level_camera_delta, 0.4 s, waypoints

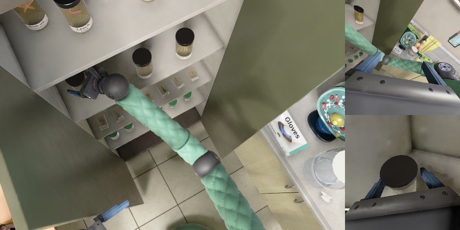R -354 1030 422, -81 50 32, 37 0 93, 92. L -84 777 -61, 76 38 54, 65 -32 -69, 110. Camera 1126, 0 96 27, 100 0 0

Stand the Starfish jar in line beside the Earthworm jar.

R498501501500500500463 L500500500500500500500
